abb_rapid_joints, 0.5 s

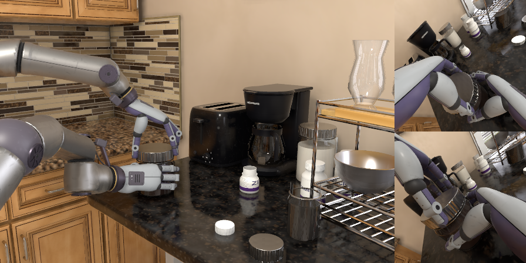R joints -54 66 65 72 -40 7, 567 345 55, 50 80 -34, 85 -52 2, 105, tips 16 -8 137, 28 116 136, 5 112 138, -17 110 135. L joints -1 17 87 -18 39 -5, 569 338 121, 2 1 -100, -99 16 -2, 96, tips 16 3 138, 28 -108 139, 5 -112 138, -17 -109 134. Camera 253 -624 413, 41 88 -23, 91 -42 0
T_ROB_R: MoveAbsJ [-54.5,66.0,65.2,72.2,-40.2,6.9], vmax, fine, tool0;
T_ROB_R: g_MoveTo 105.4;
T_ROB_R: Set_thumb [16.0,-8.1,136.9];
T_ROB_R: Set_index [28.5,115.6,136.0];
T_ROB_R: Set_middle [5.5,112.0,138.3];
T_ROB_R: Set_ring [-17.0,109.7,135.4];
T_ROB_L: MoveAbsJ [-1.5,16.9,86.9,-18.3,39.4,-4.6], vmax, fine, tool0;
T_ROB_L: g_MoveTo 95.8;
T_ROB_L: Set_thumb [16.2,2.6,137.9];
T_ROB_L: Set_index [27.7,-107.7,139.1];
T_ROB_L: Set_middle [5.5,-111.8,137.9];
T_ROB_L: Set_ring [-17.0,-109.1,134.1];

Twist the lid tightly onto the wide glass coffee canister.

T_ROB_R: MoveAbsJ [-54.1,65.7,65.4,71.5,-38.4,7.3], vmax, fine, tool0;
T_ROB_R: g_MoveTo 105.6;
T_ROB_R: Set_thumb [16.1,-9.0,136.5];
T_ROB_R: Set_index [28.5,116.9,135.7];
T_ROB_R: Set_middle [5.5,113.1,138.5];
T_ROB_R: Set_ring [-17.0,111.0,135.4];
T_ROB_L: MoveAbsJ [-2.7,16.0,90.7,-27.1,37.6,9.4], vmax, fine, tool0;
T_ROB_L: g_MoveTo 96.3;
T_ROB_L: Set_thumb [16.5,3.7,137.9];
T_ROB_L: Set_index [27.6,-108.7,139.3];
T_ROB_L: Set_middle [5.5,-113.1,137.8];
T_ROB_L: Set_ring [-17.1,-110.1,134.4];
